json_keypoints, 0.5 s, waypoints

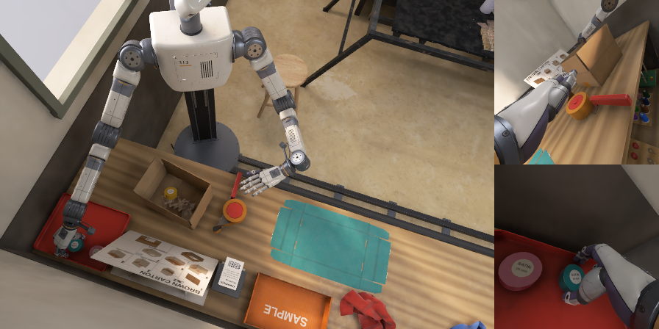R 635 -630 827, 10 -6 -99, 66 -75 12, 72, tips 15 3 124, 24 90 126, 7 90 125, -9 40 65, -21 39 60. L 523 191 918, 10 -41 -91, -21 88 -42, 30, tips 56 -104 74, 27 -144 97, 5 -153 102, -18 -145 97, -40 -123 85. Base. Camera 940 -23 2241, -36 13 -92, 19 98 6
{"right": {"points": [622.7, -622.9, 946.2, 605.3, -596.0, 821.8, 665.4, -664.5, 832.4], "thumb": [15.3, 3.4, 124.4], "index": [23.5, 90.1, 125.5], "middle": [6.6, 90.2, 125.3], "ring": [-9.5, 40.3, 65.5], "little": [-21.0, 38.7, 59.7]}, "left": {"points": [511.3, 240.4, 1027.0, 517.8, 212.8, 907.8, 528.3, 169.0, 928.9], "thumb": [55.7, -103.7, 74.2], "index": [26.8, -143.5, 96.9], "middle": [4.6, -153.2, 101.7], "ring": [-17.6, -145.0, 97.2], "little": [-39.8, -123.2, 85.3]}, "base": [0.0, 0.0, 0.000]}

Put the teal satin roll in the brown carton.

{"right": {"points": [622.7, -622.6, 941.2, 612.8, -604.6, 818.1, 657.9, -656.0, 826.2], "thumb": [15.3, 15.4, 124.4], "index": [23.5, 79.1, 125.5], "middle": [6.6, 78.2, 125.3], "little": [-20.8, 38.6, 59.7]}, "left": {"points": [511.1, 240.7, 1026.8, 517.5, 213.2, 907.6, 528.1, 169.1, 928.8], "thumb": [55.5, -103.7, 74.3], "index": [26.8, -142.8, 97.5], "middle": [4.8, -153.8, 101.6], "ring": [-17.9, -145.4, 97.1], "little": [-39.5, -122.4, 86.1]}, "base": [0.1, 0.2, 0.000]}
